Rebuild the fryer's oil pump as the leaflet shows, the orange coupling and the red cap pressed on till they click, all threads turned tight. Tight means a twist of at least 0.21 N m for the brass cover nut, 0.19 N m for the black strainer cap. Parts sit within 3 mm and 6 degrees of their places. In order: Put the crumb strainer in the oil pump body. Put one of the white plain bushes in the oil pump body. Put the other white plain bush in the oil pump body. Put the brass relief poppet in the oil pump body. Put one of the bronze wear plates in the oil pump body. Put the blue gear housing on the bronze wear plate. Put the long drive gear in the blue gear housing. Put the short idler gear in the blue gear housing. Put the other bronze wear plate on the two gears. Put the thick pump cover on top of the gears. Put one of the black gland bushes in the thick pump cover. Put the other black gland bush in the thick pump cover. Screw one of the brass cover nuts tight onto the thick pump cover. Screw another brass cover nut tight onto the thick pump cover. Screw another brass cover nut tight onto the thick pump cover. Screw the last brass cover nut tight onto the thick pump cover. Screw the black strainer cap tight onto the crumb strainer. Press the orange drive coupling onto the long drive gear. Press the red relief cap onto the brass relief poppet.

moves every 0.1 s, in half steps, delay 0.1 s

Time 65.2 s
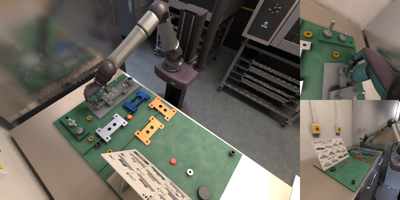C553 R428683384500600500406500467006t515534624i524553626m507555625r490543556l478542551e512587445

R500510503
hold
hold
hold
R502500501t501506499i500497499m499497499
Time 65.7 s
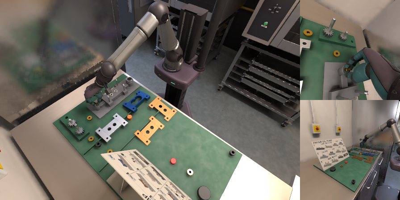C553 R428684384500600500405500467006t515533624i524553626m507555625r490543556l478542551e512587444

R502498501t500501500i501500500m500499500
Rt500498500i500502500m500502500
R502492501t500496500i499505500m501505500
R502474501t500491499i499514499m500512499r500499502l500499501
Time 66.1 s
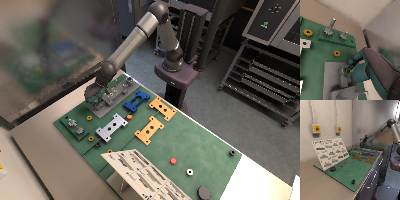C553 R428684384500600500406500467010t515531625i524555626m507557625r490543556l478542551e512587444

R500450503i499515499r500496503l501497503
R500434503t500498500i500509499m499507500r500499505l500498505
R500430503t500502500i500502500m499502500r500499503l500499503
R502448501r499501505l500500502
